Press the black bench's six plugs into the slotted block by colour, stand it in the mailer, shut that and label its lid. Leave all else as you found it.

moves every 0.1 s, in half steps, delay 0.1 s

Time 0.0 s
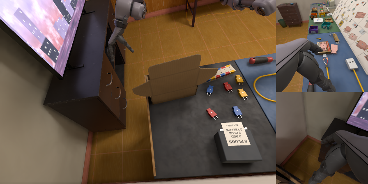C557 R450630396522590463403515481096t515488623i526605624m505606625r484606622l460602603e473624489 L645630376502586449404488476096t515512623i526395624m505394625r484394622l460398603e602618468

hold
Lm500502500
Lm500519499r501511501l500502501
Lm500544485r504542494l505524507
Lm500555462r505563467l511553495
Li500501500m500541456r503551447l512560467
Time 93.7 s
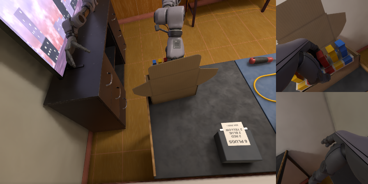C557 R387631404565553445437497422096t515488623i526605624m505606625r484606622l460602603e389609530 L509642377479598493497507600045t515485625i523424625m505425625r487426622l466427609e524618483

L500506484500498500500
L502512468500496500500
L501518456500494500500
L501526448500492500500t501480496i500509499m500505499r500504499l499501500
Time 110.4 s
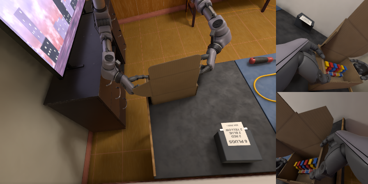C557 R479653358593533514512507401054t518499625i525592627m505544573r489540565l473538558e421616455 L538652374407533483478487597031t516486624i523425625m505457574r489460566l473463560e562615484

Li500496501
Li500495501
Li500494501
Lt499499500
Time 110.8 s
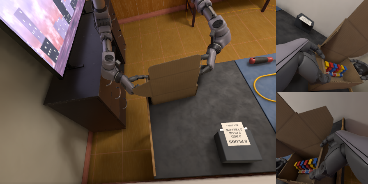C557 R479653358593533514512507401054t518499625i525592627m505544573r489540565l473538558e421616455 L538652374407533483478488597031t516486624i523425625m505457574r489460566l473463560e562615484

Li501493501
Li501492501
R497510506
R497508506 Li501491501
R497502506 Lt498499501
R495496506 Li501491501
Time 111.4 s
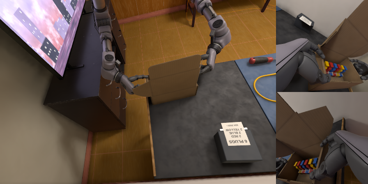C557 R479653359593534514512508401055t517499625i525594626m505544573r489540565l473538558e421616455 L538652374407533483478488597030t516485625i523423626m505457574r489460566l473463560e562615484

R489488505 Lt498500500i501491500
R476480501 Li501491500
R450476496500496500500t499499500i500501499m500500501r500500501l500499501 Li501491500
R427472488498492500500 Li501491500
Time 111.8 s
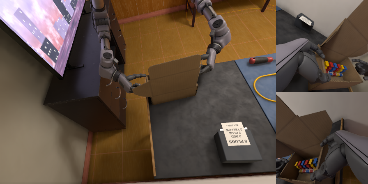C557 R472649359593534516514509401057t515497624i525595626m505544574r489540566l473538559e415615455 L538652374407533483478488597030t515485625i523422626m505457574r489460566l473463560e562615484

R415472472496488502500 Lt498501500i501491500
R420470457494486501500i500501500 Li501491500
R448468444492484501500
R478466441490482501500
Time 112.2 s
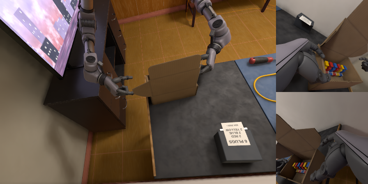C557 R459643351591536523522505403058t515497624i525596625m505544574r489540566l473537559e398608443 L538652374407533483478488597031t515485625i523421626m505457574r489460566l473463560e562615484

R515468459492482501500 Lt498502500
R535476490494486499500 Lt497502499
R534486520496496500500
R522496539498506500500
